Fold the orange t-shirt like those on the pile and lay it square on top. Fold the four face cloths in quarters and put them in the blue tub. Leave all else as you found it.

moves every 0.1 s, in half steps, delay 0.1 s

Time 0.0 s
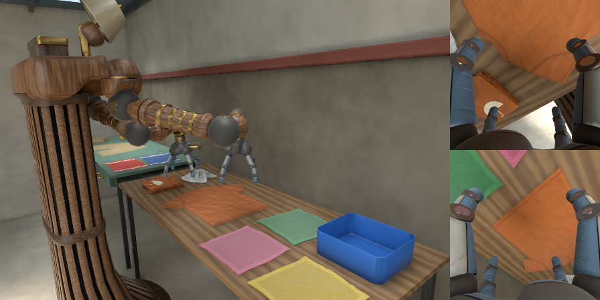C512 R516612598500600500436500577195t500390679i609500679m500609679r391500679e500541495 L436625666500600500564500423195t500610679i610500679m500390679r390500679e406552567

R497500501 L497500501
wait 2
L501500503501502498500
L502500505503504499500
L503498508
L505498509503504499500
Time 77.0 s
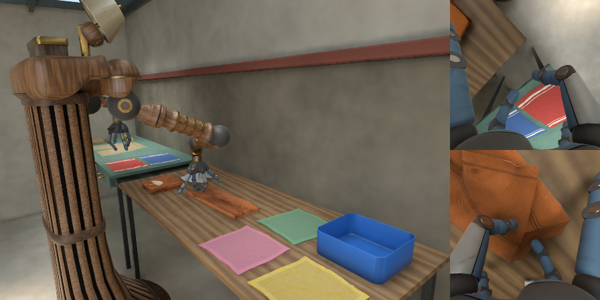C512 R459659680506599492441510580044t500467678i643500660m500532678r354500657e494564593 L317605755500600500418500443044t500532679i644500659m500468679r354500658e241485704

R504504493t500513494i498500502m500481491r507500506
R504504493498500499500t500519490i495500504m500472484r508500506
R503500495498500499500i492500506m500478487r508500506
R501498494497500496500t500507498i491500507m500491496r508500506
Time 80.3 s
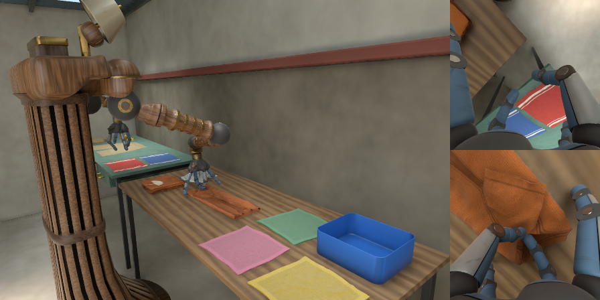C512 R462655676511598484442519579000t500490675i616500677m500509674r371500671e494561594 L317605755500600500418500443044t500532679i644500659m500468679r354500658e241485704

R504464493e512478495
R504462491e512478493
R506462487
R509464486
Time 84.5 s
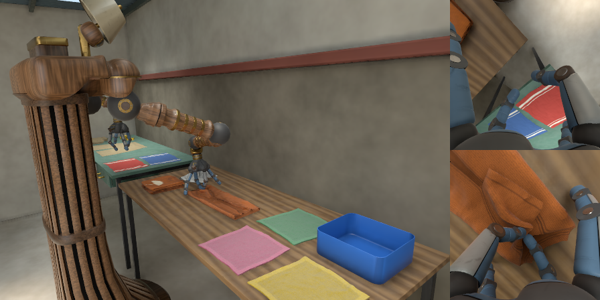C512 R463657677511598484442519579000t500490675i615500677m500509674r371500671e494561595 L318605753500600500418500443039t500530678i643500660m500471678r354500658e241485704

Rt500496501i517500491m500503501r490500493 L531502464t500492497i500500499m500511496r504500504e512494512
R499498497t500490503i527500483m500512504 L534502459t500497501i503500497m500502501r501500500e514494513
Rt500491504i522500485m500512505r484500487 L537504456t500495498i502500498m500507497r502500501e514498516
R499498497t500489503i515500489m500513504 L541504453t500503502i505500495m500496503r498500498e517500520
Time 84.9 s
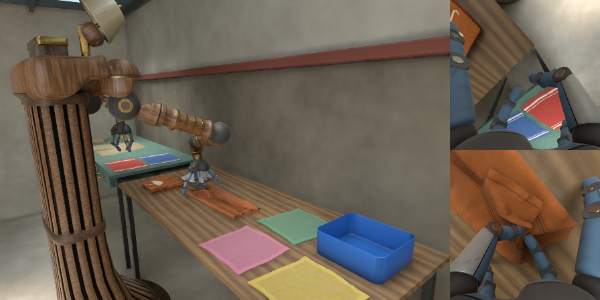C512 R463656677511598484442519579011t500484677i635500666m500514676r365500667e494560595 L325606746500600500418500443029t500525678i641500662m500477677r357500660e243484706

Rt500496501i507500494m500506502 L544504450500498500500t500502501i503500497e520500523
R501498498t500494500m500507500 L546504447e523504527
R501498498t500496500i501500499 L550506444i503500497e527506531
R501492498504498502500 L553506441i506500494e532508535
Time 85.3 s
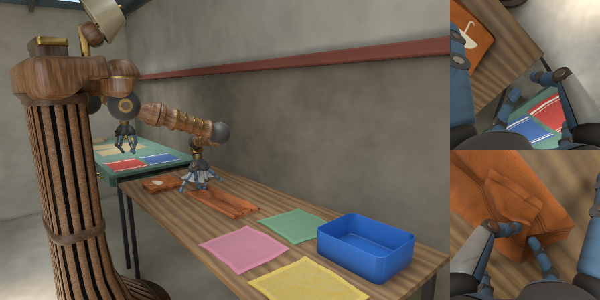C512 R463656677511598484442519579029t500476679i645500658m500524679r356500659e494560595 L335607735499600501418500442033t500527679i640500663m500474679r354500658e248484711

R500484496506494505500 L554508440e536512540
R501478494506492505500 L556508436498498499500i507500494e543516543
R500476496508490506500 L558508435
R501474498509490509500 L558508435i503500497
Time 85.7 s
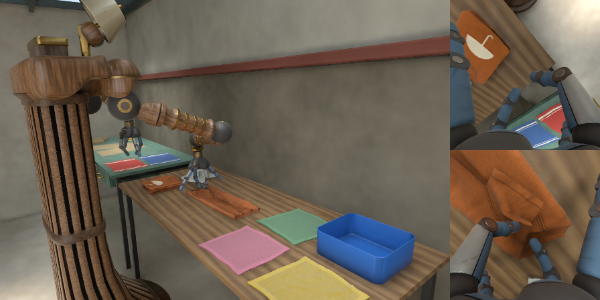C512 R463652676509599489438514577034t500473679i646500658m500527679r356500659e496559592 L348608722499600500419500441034t500527679i642500661m500474679r354500658e256486720

R502470496509488509500 L559510433i503500497
R500472496511488510500 L562510432i503500497e573530556
R502474496511486510500 L559510438e577528553
R504480497507484508500 L536508462
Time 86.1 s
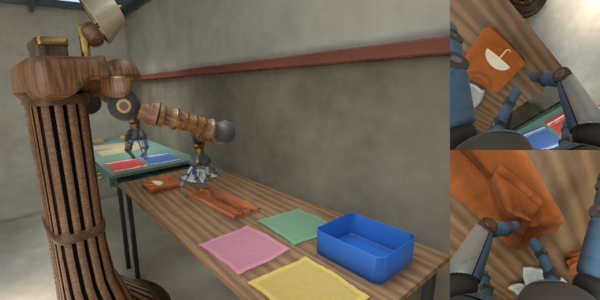C512 R463646677503600497430504571034t500473679i646500658m500527679r355500659e500557585 L361610709500600500419500441034t500527679i642500661m500474679r354500658e269493731

R502484496505482504500 L511504486
R500492496504488502500 L499500497498498499500i504500496
R499498497
L498502499500500500500
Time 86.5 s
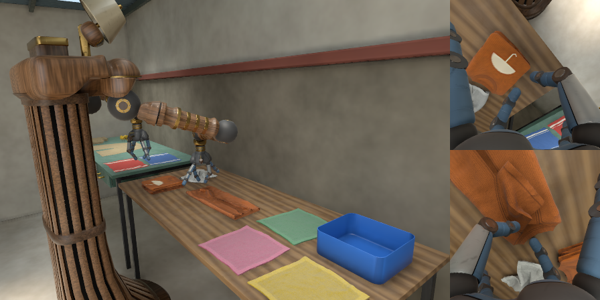C512 R463643676500600500423500564034t500473679i646500658m500527679r355500659e502556581 L364611706500600499420499441034t500527679i643500660m500474679r354500658e276495735

L501502498
R500500496
R499500488500502500500 L502500496
R498502481500506500500 L503502495
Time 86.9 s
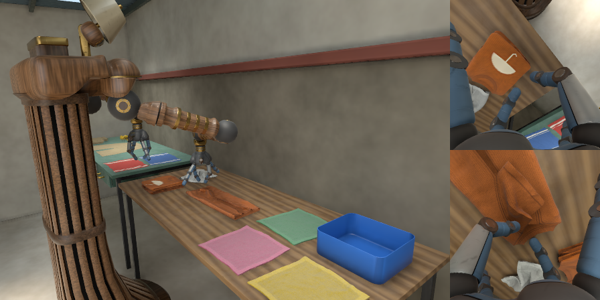C512 R463643676500600500423500564034t500473679i646500658m500527679r355500659e502556581 L364611706500600499419499441034t500527679i643500660m500474679r354500658e276495735

R499506475500508500500 L505502494
R500508473500508500500 L505502494
R499510470500510500500e506502478 L507504495
R498512468500512500500 L508504493
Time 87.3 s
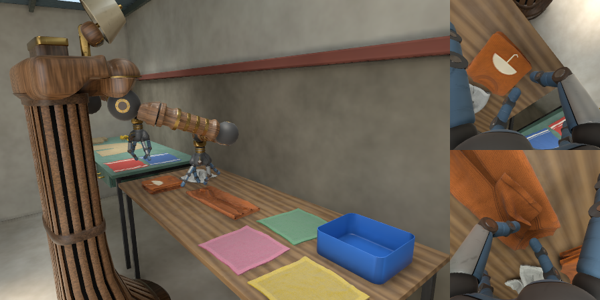C512 R463644671500600500427500569034t500473679i646500658m500527679r355500659e503557577 L366611705500600499419499441034t500527679i643500660m500474679r354500658e277496736

R499516470500512500500 L508504493
R498520472500512500500 L508504493
R499522475500514500500 L511504492
R498522477500512500500 L511504492
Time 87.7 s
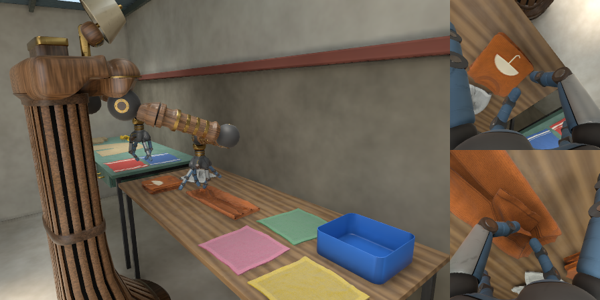C512 R463648665500600500434500575034t500473679i646500658m500527679r355500659e504559571 L368612704500600499419499441034t500527679i643500660m500474679r354500658e280498738

R496524480500510500500 L511504492
R496524485500510500500 L512504490
R497524488 L512504490
R498524490 L512506490
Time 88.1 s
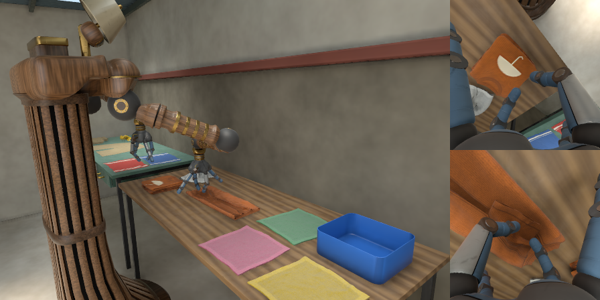C512 R462653662500600500440500580034t500473679i646500658m500527679r355500659e503564568 L370613702499600499419499441034t500527679i643500660m500474679r354500658e283499740

R499524493 L512506490
R498520495 L513506491
R495512493 L513504491
R493504492 L513504491
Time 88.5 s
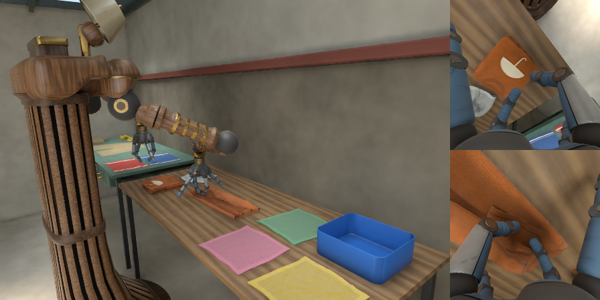C512 R462657661500600500440500580034t500473679i646500658m500527679r355500659e502566566 L373614701499600499419499441034t500527679i643500660m500474679r354500658e287502741

R493502492 L514506489e524502510
R493502492 L514506489e522506509
R491502491 L513506491e521508508
R491500491 L513506491501500498500
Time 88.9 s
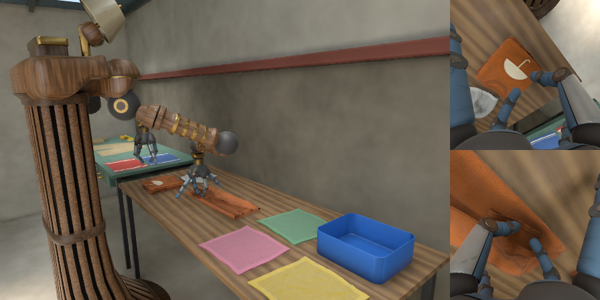C512 R461658659500600500440500580034t500473679i646500658m500527679r355500659e502567566 L377615699499600499419499441034t500527679i643500660m500474679r354500658e292503743

R493500492 L512506490
R491502491 L512506488
R491502491 L514504489
R491500491e504494502 L514504489
